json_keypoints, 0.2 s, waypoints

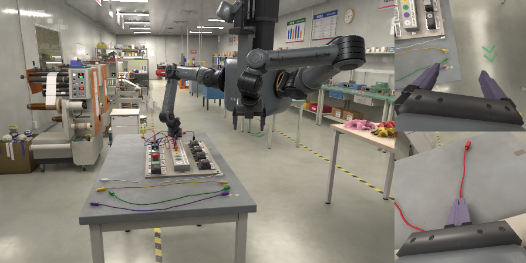R -46 -679 844, -51 -53 -67, -72 69 0, 2. L 306 179 1140, -41 -29 -87, -57 82 0, 94. Base. Camera 1272 856 1408, -69 -69 -24, -71 71 1
{"right": {"points": [15.9, -615.3, 925.1, -37.8, -686.8, 844.3, -53.5, -671.7, 844.3]}, "left": {"points": [355.2, 213.7, 1243.6, 273.2, 225.9, 1139.8, 338.6, 132.5, 1139.8]}, "base": [0.0, 0.0, 0.000]}

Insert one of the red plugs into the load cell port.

{"right": {"points": [21.1, -606.2, 922.9, -23.4, -686.9, 842.4, -57.9, -653.9, 842.6]}, "left": {"points": [356.5, 215.8, 1244.8, 274.7, 228.7, 1141.0, 339.8, 135.2, 1140.6]}, "base": [0.1, 0.1, -0.001]}
